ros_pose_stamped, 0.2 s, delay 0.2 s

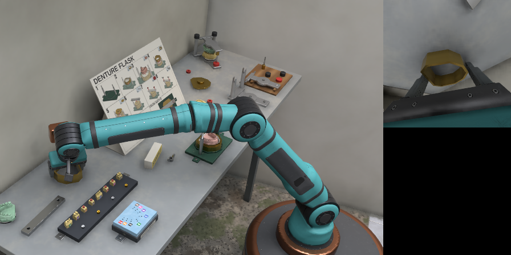R 608 782 23, 40 -13 -91, 31 95 0, 89. Camera -508 1388 1142, 55 -59 -59, -69 -72 8
pose: {position: {x: 0.6076, y: 0.7821, z: 0.0235}, orientation: {x: 0.154, y: 0.964, z: -0.036, w: 0.214}}
gripper: {position: 0.0886}

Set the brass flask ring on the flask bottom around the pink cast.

pose: {position: {x: 0.5931, y: 0.7424, z: 0.0747}, orientation: {x: 0.073, y: 0.973, z: -0.015, w: 0.218}}
gripper: {position: 0.0786}
